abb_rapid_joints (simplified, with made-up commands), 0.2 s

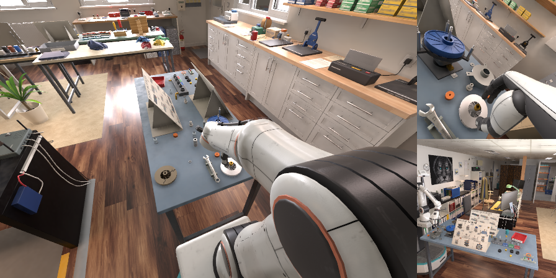R joints 7 -14 143 -64 55 87, 412 -158 74, 0 0 -100, 27 -96 0, 49, tips 21 31 177, 33 101 178, 9 101 178, -14 57 93, -30 56 84. Torso joints 460. Base. Head -22 45. Camera 16 126 689, 66 -27 -71, -37 -93 0
MoveAbsJ [6.7,-13.9,143.0,-64.4,54.6,87.1], v10, fine, tool0;
g_MoveTo 49.0;
Set_thumb [21.4,31.1,176.7];
Set_index [33.5,101.5,177.9];
Set_middle [8.5,101.3,177.6];
Set_ring [-14.4,56.8,93.5];
Set_little [-30.3,55.6,84.1];
Set_torso [459.8];
Set_base [0.0,0.0,0.0];
Set_head [-22.0,44.8];

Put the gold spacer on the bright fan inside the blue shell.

MoveAbsJ [6.6,-13.2,142.7,-64.6,54.4,87.6], v20, fine, tool0;
g_MoveTo 42.7;
Set_thumb [21.4,37.1,176.7];
Set_index [33.5,96.5,177.9];
Set_middle [8.5,96.3,177.6];
Set_ring [-14.5,57.6,92.7];
Set_little [-29.8,55.7,83.8];
Set_base [-0.1,-0.1,0.0];
